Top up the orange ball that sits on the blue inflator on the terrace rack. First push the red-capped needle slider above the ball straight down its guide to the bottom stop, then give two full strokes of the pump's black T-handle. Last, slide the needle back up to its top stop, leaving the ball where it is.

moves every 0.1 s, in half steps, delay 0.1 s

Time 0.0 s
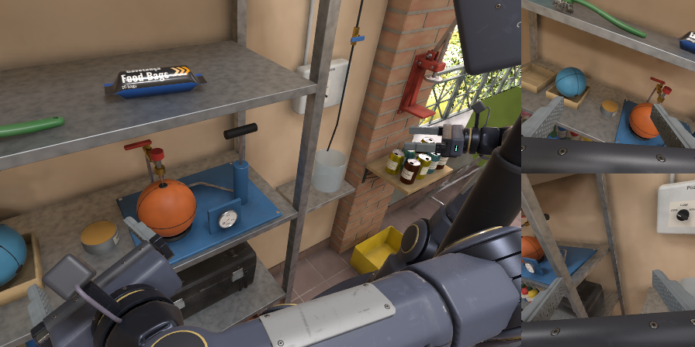C537 R605612443413524544547509588110e620557361 L450582313434525570568480571110e562569298

hold
R499504499 L499506499
R499518499e500518500 L499518499e500518500
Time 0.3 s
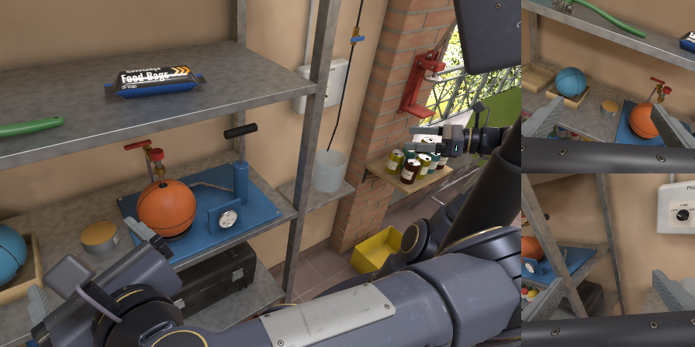C537 R605612443413524544547509588110e620557361 L450582313434525570568480571110e562569298

R499534501e500536500 L499534501e500536500
R499546501e500544503 L499546501e500544500
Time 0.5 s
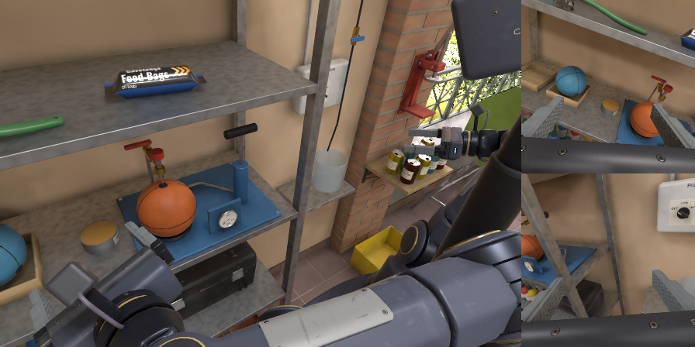C537 R605616443413524544547509588110e620558361 L450585313434525570568480571110e562570298

R500548500e503540506 L500548500e501542499
R500546500e501540504 L499546499e501540499
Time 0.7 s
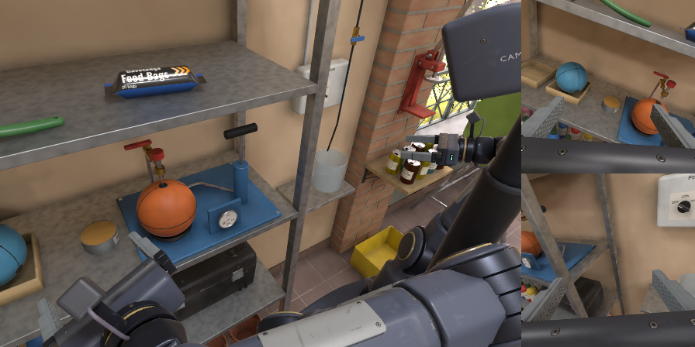C537 R605621443413524544547509588110e621563362 L450590313434525570568480571110e562575298

R499540499e500540500 L497542500e500540500
R499538499e499540499 L497540500e500540500
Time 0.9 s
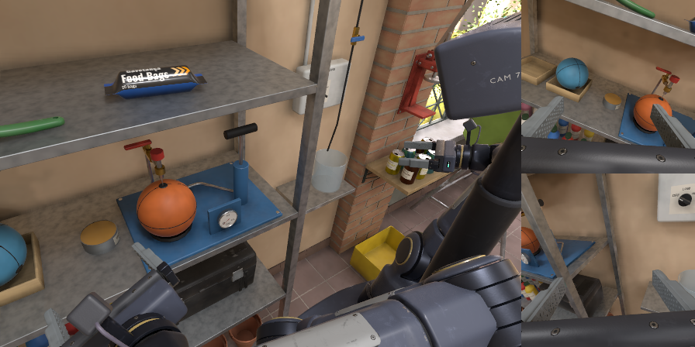C537 R605626443413524544547509588110e621567362 L450596313434525570568480571110e562580297

R497532500e497540494 L500532500e500540503
R499518501e498532490 L500516500e500530503
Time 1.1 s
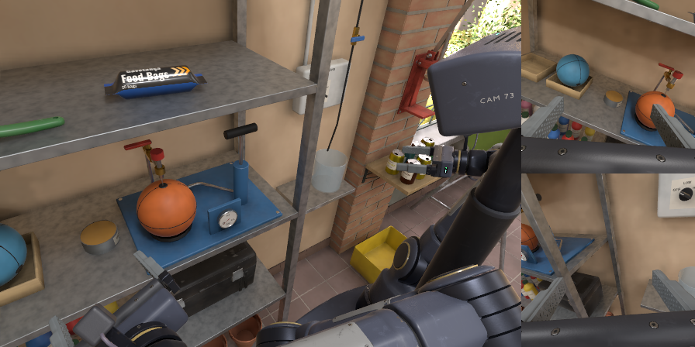C537 R605630443413524544547509588110e621572362 L450600313434525570568480571110e562584297

R500502500
hold
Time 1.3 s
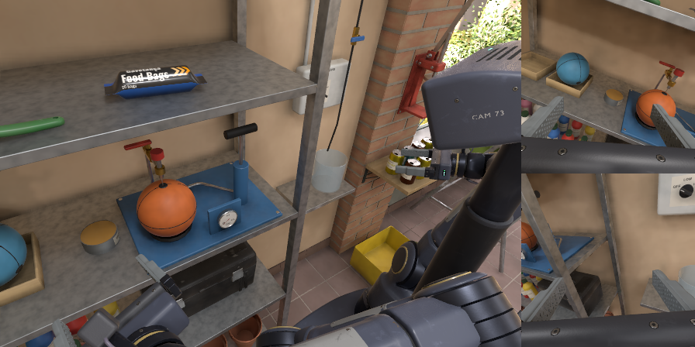C537 R605631443413524544547509588110e621576361 L450601313434525570568480571110e562588298

hold
hold
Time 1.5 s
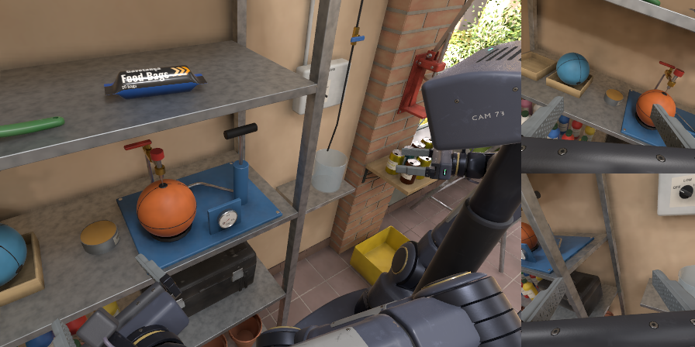C537 R605631443413524544547509588110e621576361 L450601313434525570568480571110e562588298

hold
Re507502496
Re517506486
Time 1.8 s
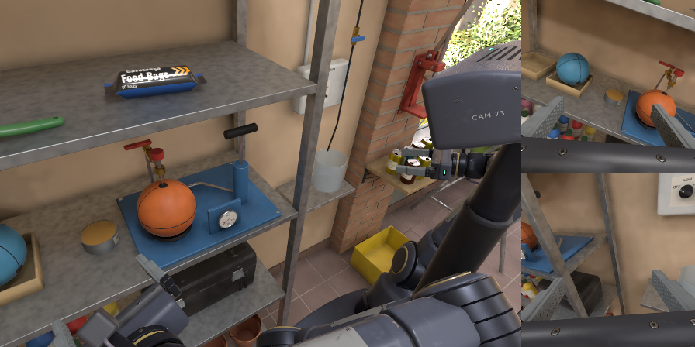C537 R605631443413524544547509588110e621576361 L450601313434525570568480571110e562588298

Re522508480
Re528510477
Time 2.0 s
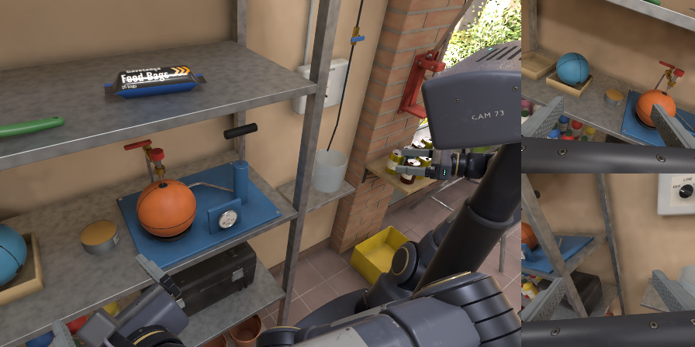C537 R605631443413524544547509588110e622576359 L450601313434525570568480571110e562588298

Re529512476
Re532514476
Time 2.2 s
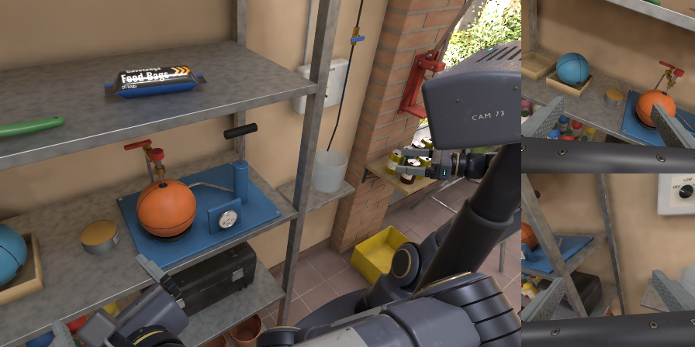C537 R605631443413524544547509588110e625577357 L450601313434525570568480571110e562588298

Re534516474
Re537520474
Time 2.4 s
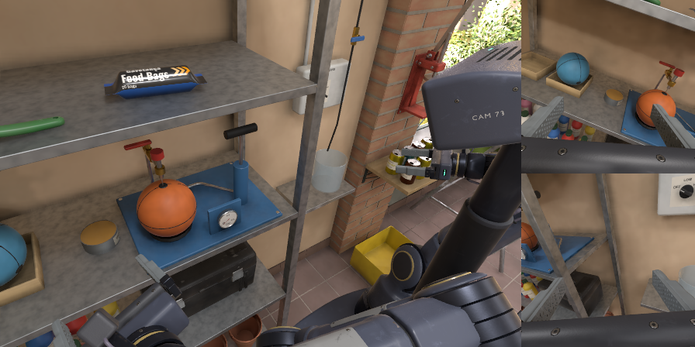C537 R605631443413524544547509588110e629579354 L450601313434525570568480571110e562588298

Re539522474
Re544526473
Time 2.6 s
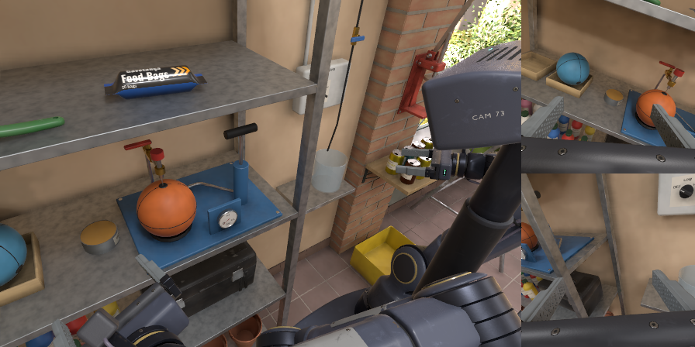C537 R605631443413524544547509588110e633581352 L450601313434525570568480571110e562588298

Re546530473
Re548534474
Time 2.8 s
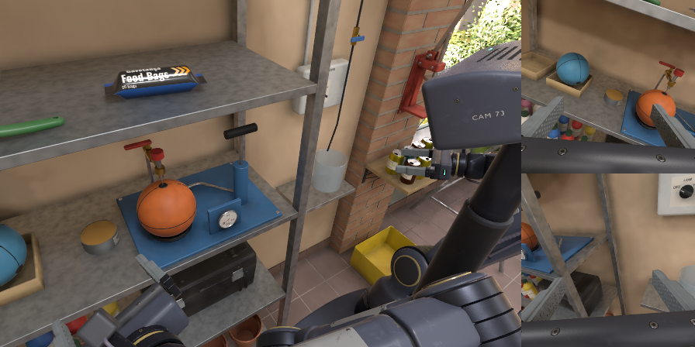C537 R605631443413524544547509588110e638584349 L450601313434525570568480571110e562588298

Re549536475
R500500500e548540477
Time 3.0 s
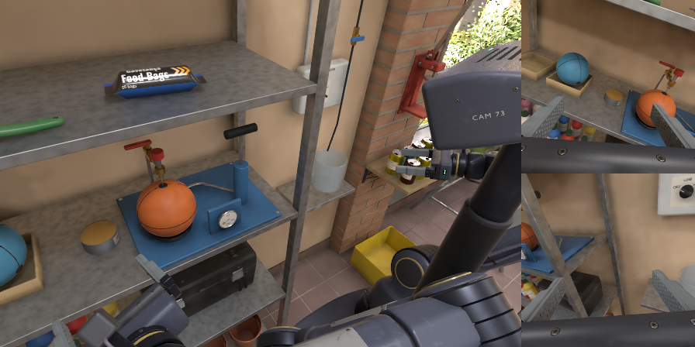C537 R605631443413524544547509588110e643587346 L450601313434525570568480571110e562588298

Re549544478
Re548546483
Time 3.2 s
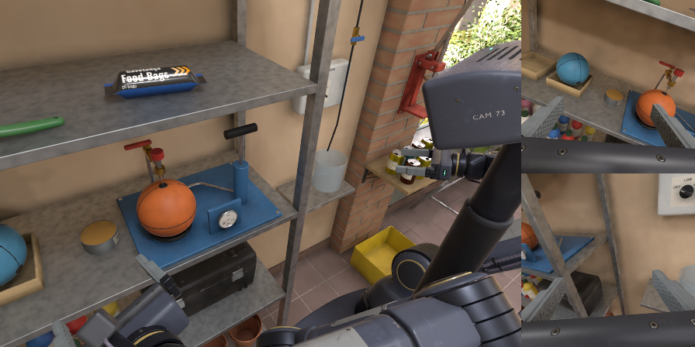C537 R605631443413524544547509588110e648592343 L450601313434525570568480571110e562588298

Re548546485
R496500501e544546490
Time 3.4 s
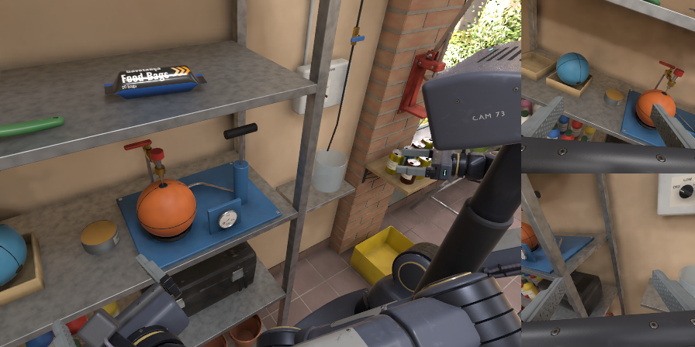C537 R605631443413524544547509588110e654597342 L450601313434525570568480571110e562588298

R482506510503502497500e525526500 L492500506503504500500
R461510517506504494500e509504511 L483498517508512500500
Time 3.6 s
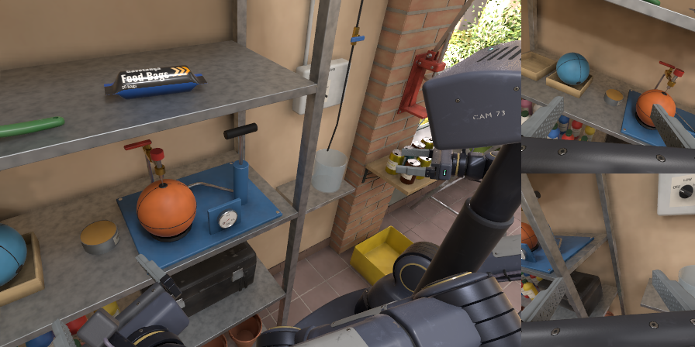C537 R605631443413524544547509588110e659602340 L450601313434525570568480571110e562588298

R434510522507506493500e503492520 L475496531514518500500
R414510522508508494500 L472496548518524501500
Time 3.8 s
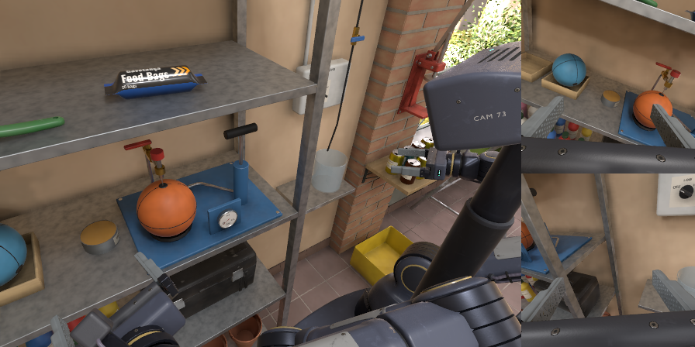C537 R601632445414524546548506587110e660603342 L449601314437523574571478567110e560587295

R400502511509510503500 L477500570520524505500
R400490494506512511500 L485502584520522508500
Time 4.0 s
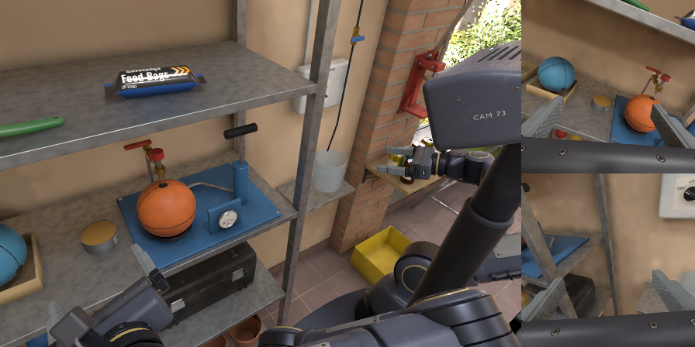C537 R592634447416525549551502586110e661602345 L446600319444518581577474559110e554586289

R406478475503510520500 L499506592514516511500
R411468460499510527500 L511510597510510513500
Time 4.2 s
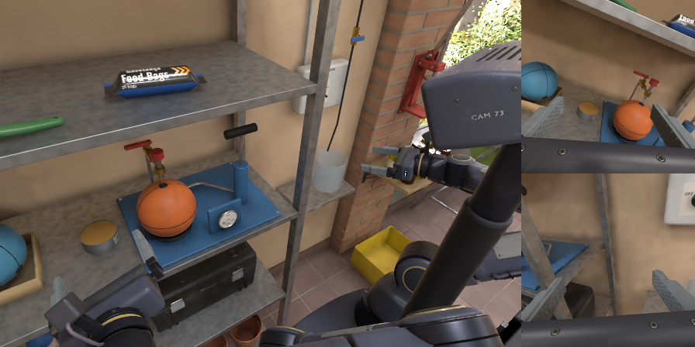C537 R581633447418520553554502584110e663603347 L444600329450510586582473550110e550585285

R419462448495510531500 L521514596506504514500
R427460443493508533500e579608600 L525514595503502514500
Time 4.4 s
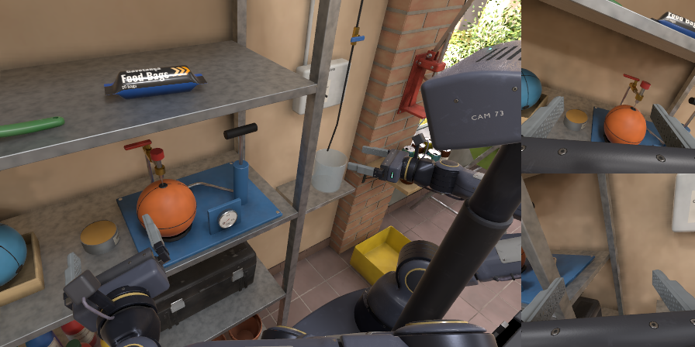C537 R571629442418512556557508582110e668609350 L445601339454504589585475546110e548586282

R434460441492508531500e556594639 L528514592500500514500e494504489
R436454440490510533500e513542655 L528516594497500517500e486498492
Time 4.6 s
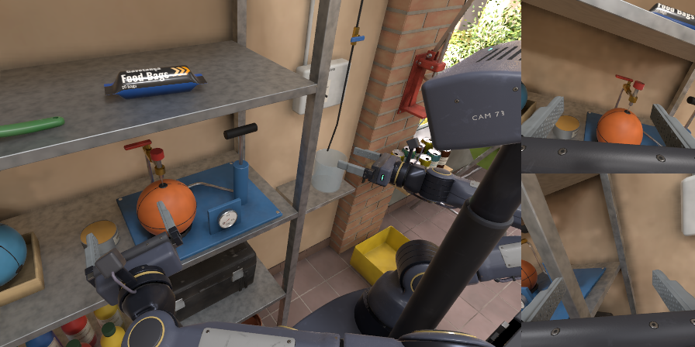C537 R563625436419504558558517580110e677620361 L447603350454500589587479545110e548587279

R437452436489510534500 L522516597496502518500e465488496
R437448433489510534500 L516514597499506518500e443476506
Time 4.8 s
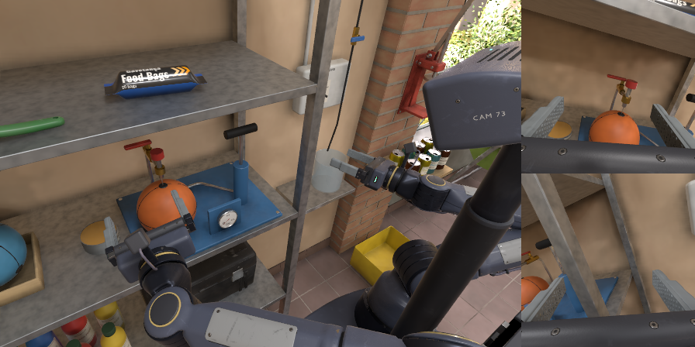C537 R556621429421497561558527577110e679626377 L450604360454498589588485545110e547587278

R436448434489510528500 L504506588500514517500
R433450437489510526500 L491500575502520516500
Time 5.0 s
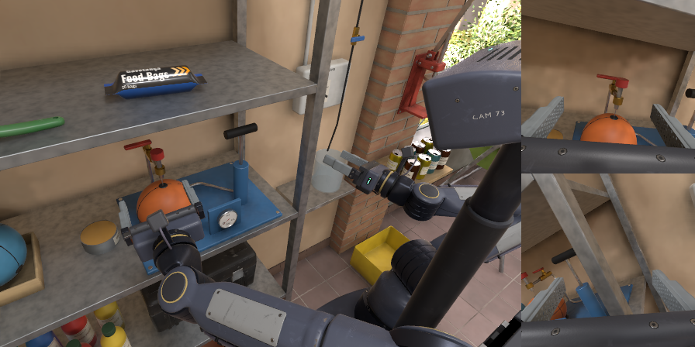C537 R550615422424490564557538573110e672617390 L452606371456496590590492543110e541584279

R429452441490510521500 L485496550504518513500
R425456448490510516500 L488496524503514508500
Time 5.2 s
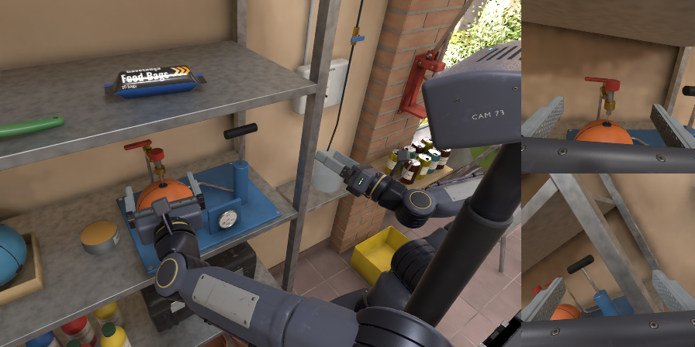C537 R543610414428486568556546569110e659601392 L452606380463494593593497537110e530580282

R419464460492512503500 L494494509
R412474475497514489500
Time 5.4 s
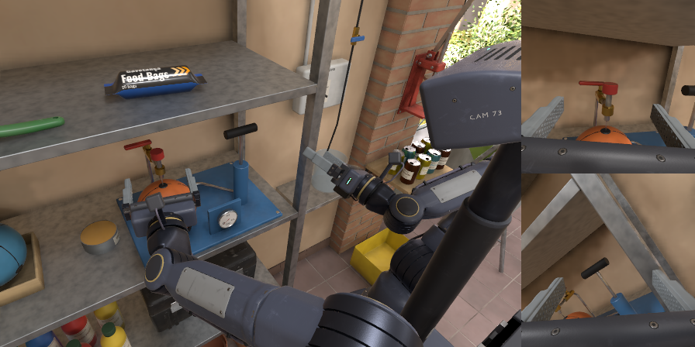C537 R534605409431484571555552565110e645589390 L450606383469492595595500532110e525579283

R417484497501514479500
R424496515505512472500
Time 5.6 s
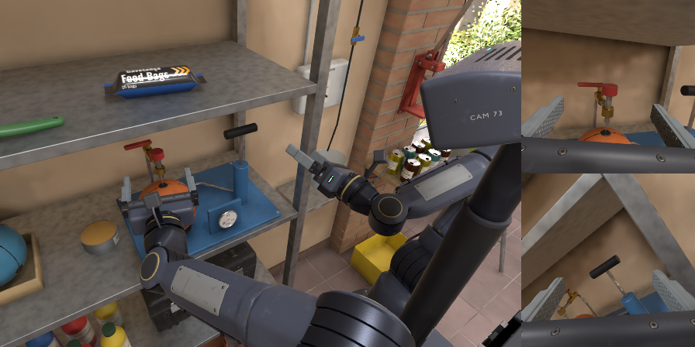C537 R524602406435488575561551561110e632581385 L450606383469491595595500531110e524579284

R434504527507510467500
R445508530508508466500
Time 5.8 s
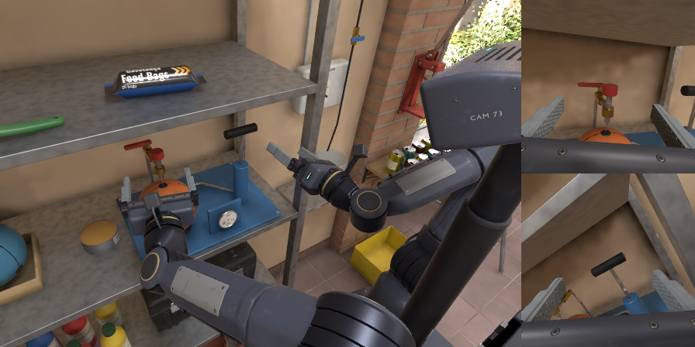C537 R516601407438493578569543558110e622577382 L450606383469491595595500531110e524579283

R455510534510508467500
R458512537511506466500
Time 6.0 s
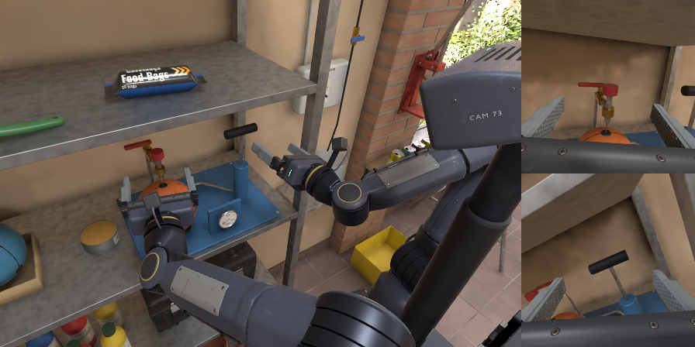C537 R509602410440499580576532557110e616576380 L450606383469491595595500531110e524579283

R461514537510504467500
R468514536510504470500
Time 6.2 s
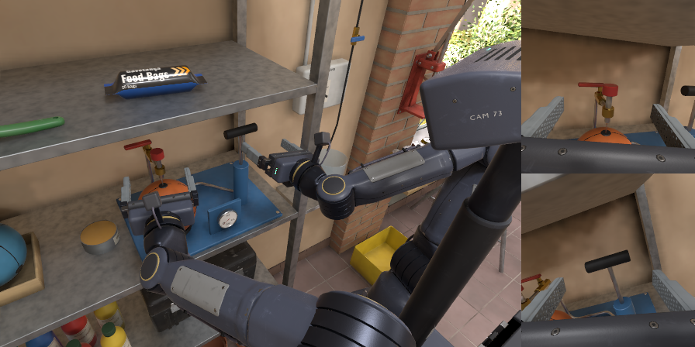C537 R504604414442503582580520556110e610575379 L450606383469491595595500531110e524579284

R476510527508504477500
R485506519506502486500
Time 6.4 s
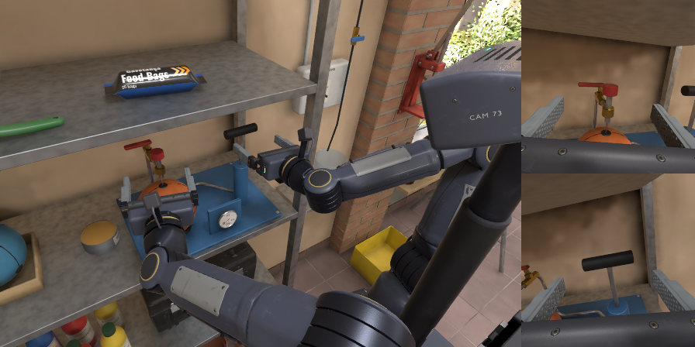C537 R500605418444507583583508555110e606574378 L450606383469491595595500531110e524579284

R493502510503502491500
R500500503
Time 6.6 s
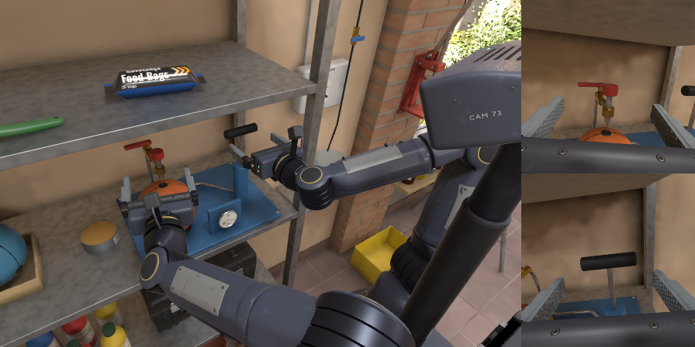C537 R498606420446508584584501554110e603574378 L450606383469491595595500531110e524579284

hold
hold
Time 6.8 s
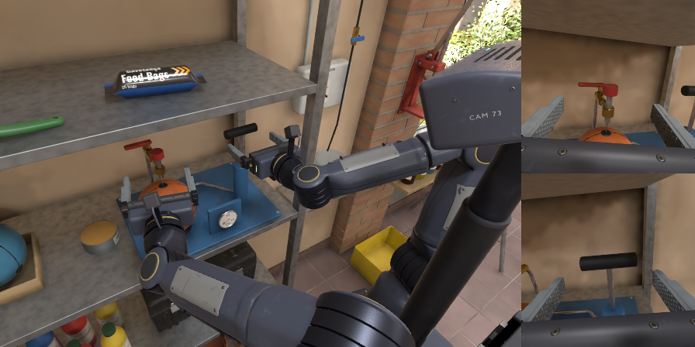C537 R497606421446509584584500554110e602574378 L450606383469491595595500531110e524579283

hold
hold
R504498499 L503498500
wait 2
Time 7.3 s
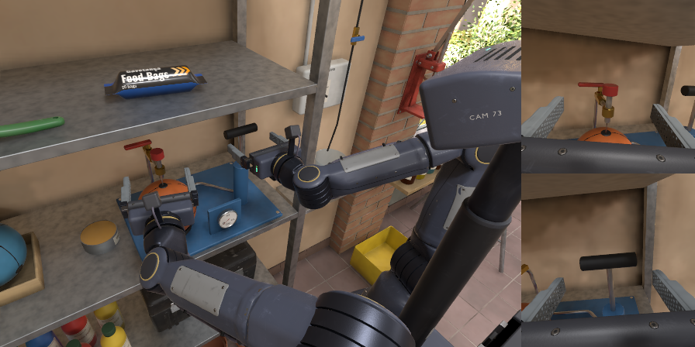C537 R497606421446509584584500554110e602574378 L450606383469491595595500531110e524579283

hold
R492498520e491500494 L497498517500500500460
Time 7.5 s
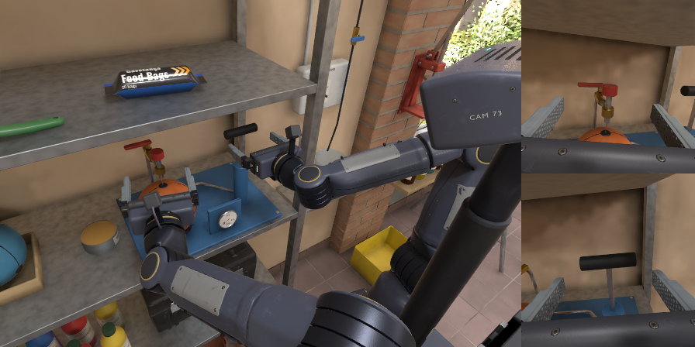C537 R498606421446509584584500554110e603574378 L450606383469491595595500531110e524579283

R479496541 L493496538500502500460
R469496554 L486496562500502500460
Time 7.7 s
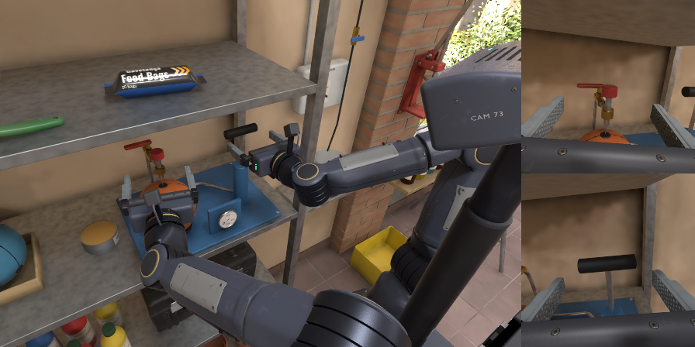C537 R496606424447509584584500554110e602574377 L449605386470491595595500531110e523579284

R468498558 L481498577
R475500545 L482498572500500500460
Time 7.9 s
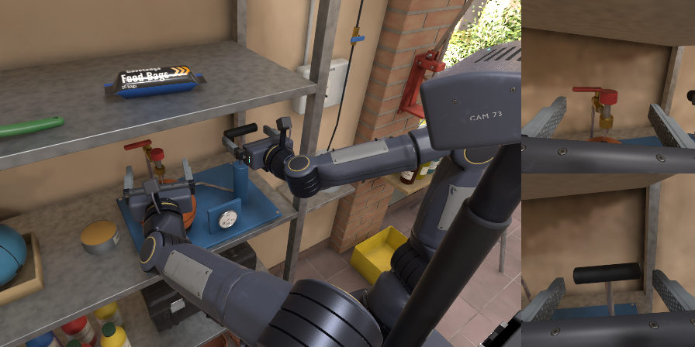C537 R492606430447509584584500554110e599574378 L447605394470492595595500530096e517578286

R486498526 L486498557500500500466
R496498510 L492498540
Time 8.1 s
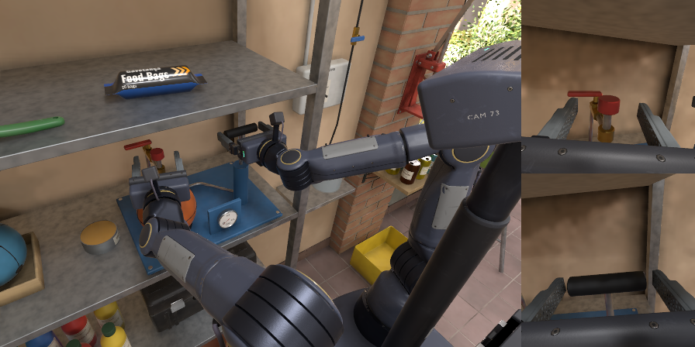C537 R489606434446509584584500554110e595574378 L445605401470492595595500530068e508577289

L496498524
L500498508
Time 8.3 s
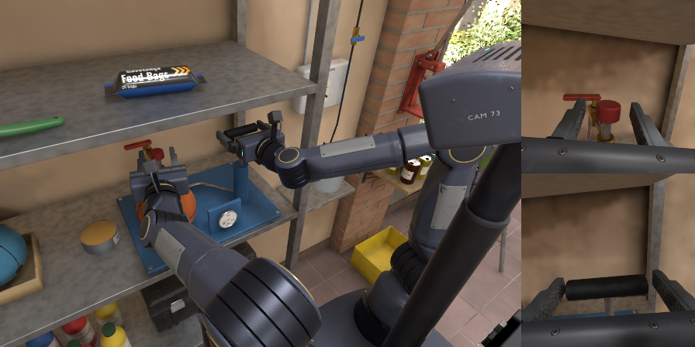C537 R489606435446509584584500554110e594575379 L444605405470492595595500530055e503577291

hold
hold
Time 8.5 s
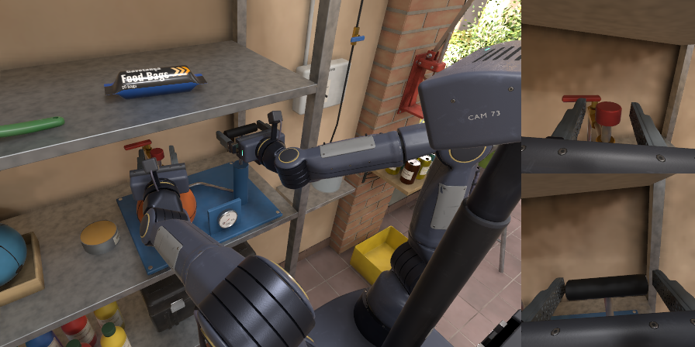C537 R489606435446509584584500554110e594575379 L444605406470492595595500530055e502577292

R503498500500500500460 L503498500500500500460
R503498500500500500460 L503498500500500500460
R503498497500500500460 L501498499501500501460
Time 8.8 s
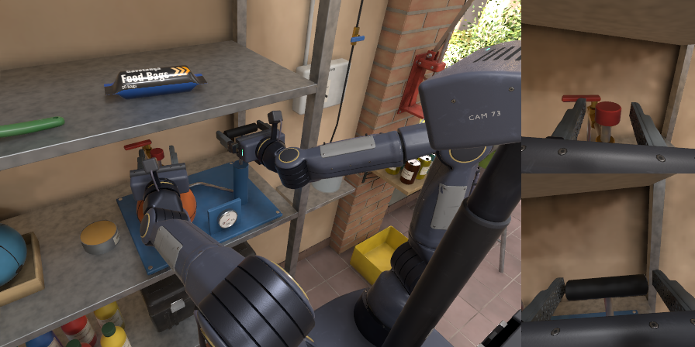C537 R489606435446509584584500554110e594575379 L444605406470492595595500530055e502577292

R503498497 L503498497501500501460
R503498497501500501460 L503498497500500500461
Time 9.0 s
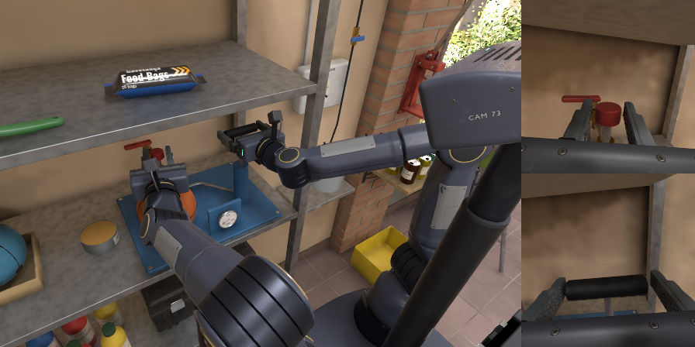C537 R489606435446509584584500554098e594575379 L443605406470491595595500530031e502577292

R504498499501500501460
R506498500500500500490
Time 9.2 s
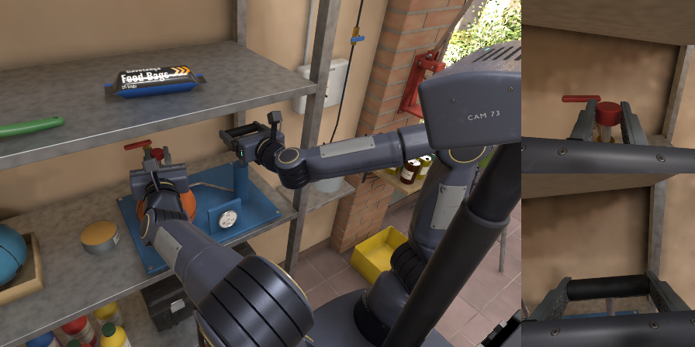C537 R489606435446509584584500554090e594575379 L443605406470491595595500530029e502577292

R506498500500500500490
R506498500500500500490
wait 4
L503510500
L503522500
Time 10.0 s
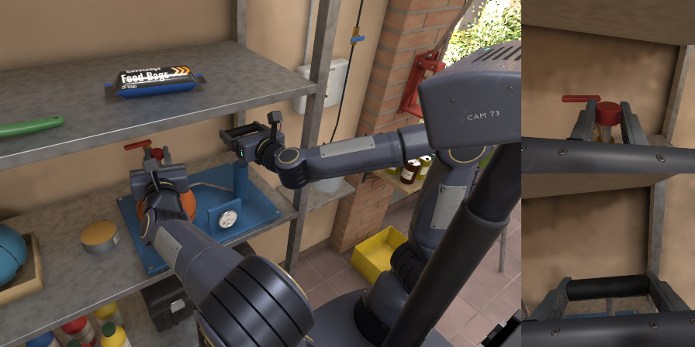C537 R489606435446509584584500554090e594575379 L443605406470491595595500530028e502577292

L501528499
L501524499
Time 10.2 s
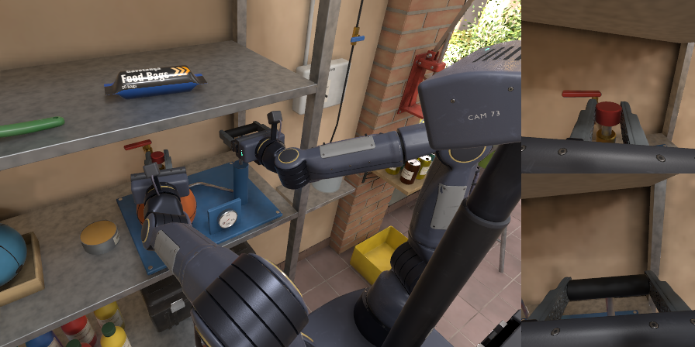C537 R489606435446509584584500554090e594575379 L443608406470491595595500530028e501577293

L501522499
L503516500
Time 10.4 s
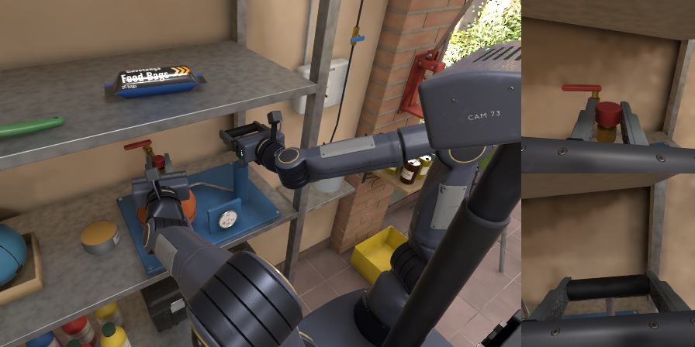C537 R489606435446509584584500554090e594575379 L443610406470491595595500530028e499578293

L503510500
hold
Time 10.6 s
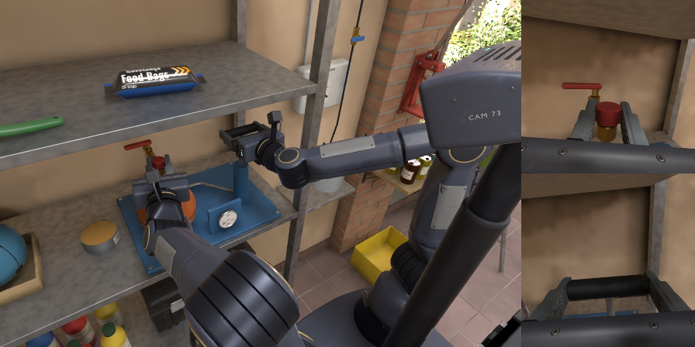C537 R489606435446509584584500554090e594575379 L443611406470490595595500530028e499578294

hold
R503520500 L501506499
R503542500 L501502499
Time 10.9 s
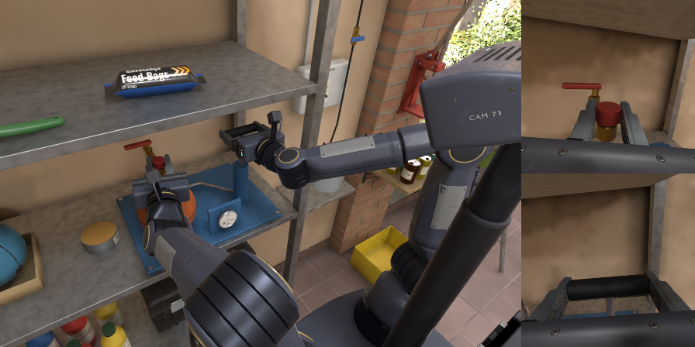C537 R489606435446509584584500554090e594575379 L443611406470490595595500530028e498578294

R503564500
R503574500
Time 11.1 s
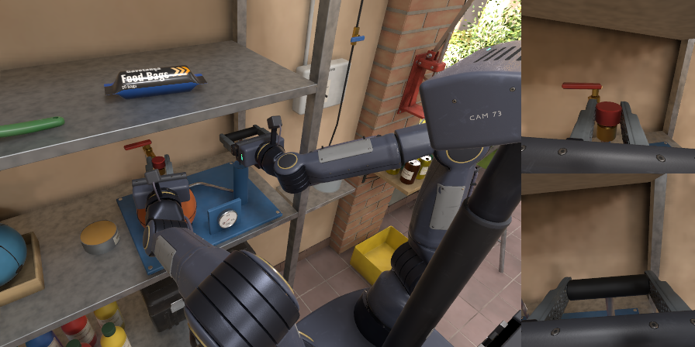C537 R489610435446508584584500554090e592575379 L443611406470490595595500530028e498578294

R503570500 L503500500
R503562500
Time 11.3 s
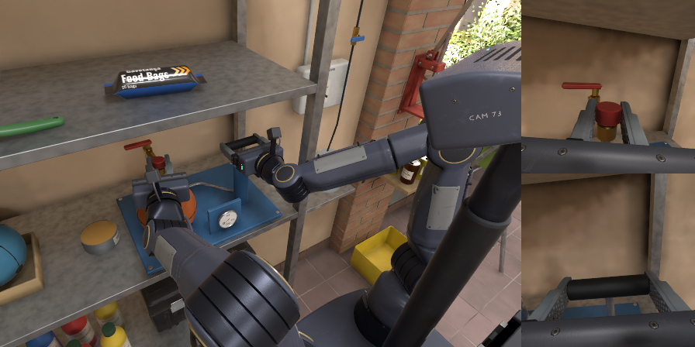C537 R489615435446508584584500554090e589575379 L443611406470490595595500530028e498578294

R503548500
R503536500
